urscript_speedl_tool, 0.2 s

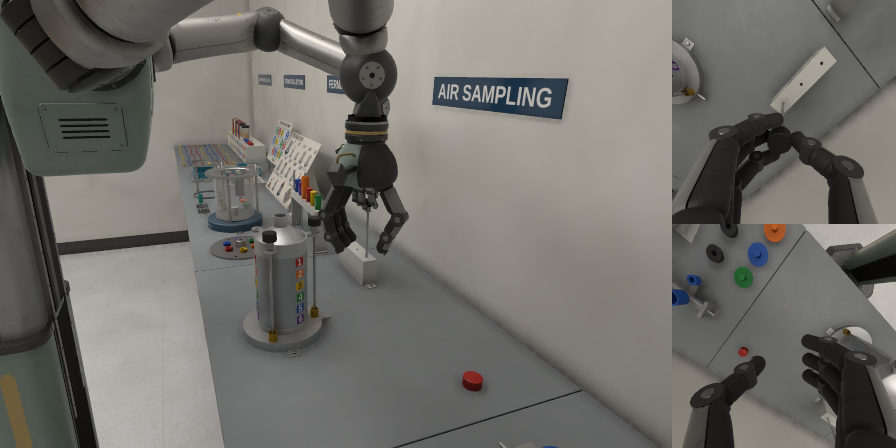R 45 231 611, 1 100 0, -91 1 41, 42, tips 0 -31 145, 23 29 147, 0 29 147, -23 28 146. L 90 301 1079, -1 100 0, 51 0 86, 21, tips 0 16 144, 23 -10 144, 0 -23 148, -23 -11 144. Base. Camera 527, 1 32 95, 100 -2 0

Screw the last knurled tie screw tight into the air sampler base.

speedl(in_tool([0.000, 0.000, 0.000, 0.00, 0.00, 0.00]), a=5) # right
rq_move(170) # right
set_thumb([0.000, 0.000, 0.000]) # right
set_index([0.000, 0.000, 0.000]) # right
set_middle([0.000, 0.000, 0.000]) # right
set_ring([0.000, 0.000, 0.000]) # right
speedl(in_tool([-0.001, 0.004, -0.081, 0.00, 0.00, 0.00]), a=5) # left
rq_move(243) # left
set_thumb([0.000, 0.045, 0.025]) # left
set_index([0.000, -0.016, 0.009]) # left
set_middle([0.000, -0.016, 0.007]) # left
set_ring([0.000, -0.013, 0.006]) # left
set_base([0.000, 0.000, 0.00])
